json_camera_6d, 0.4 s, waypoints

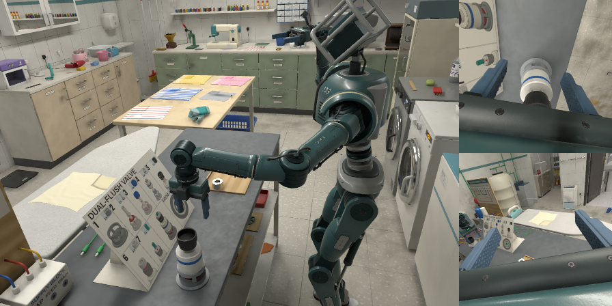R 227 -512 1487, -95 25 -21, -30 -45 84, 110. L -113 181 1028, 7 86 50, 92 14 -36, 80. Base. Camera 817, -6 -89 -46
{"right": {"position": [0.227, -0.512, 1.487], "rotation": [-0.114, -0.858, -0.502, -0.304, -0.451, 0.839], "gripper": 0.110}, "left": {"position": [-0.113, 0.181, 1.028], "rotation": [0.384, -0.489, 0.783, 0.921, 0.139, -0.364], "gripper": 0.080}, "base": [0.000, 0.000, 0.000]}

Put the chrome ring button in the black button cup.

{"right": {"position": [0.227, -0.512, 1.487], "rotation": [-0.114, -0.858, -0.502, -0.304, -0.451, 0.839], "gripper": 0.110}, "left": {"position": [-0.094, 0.150, 1.152], "rotation": [-0.058, -0.582, 0.811, 0.997, -0.071, 0.020], "gripper": 0.080}, "base": [0.000, 0.000, 0.000]}
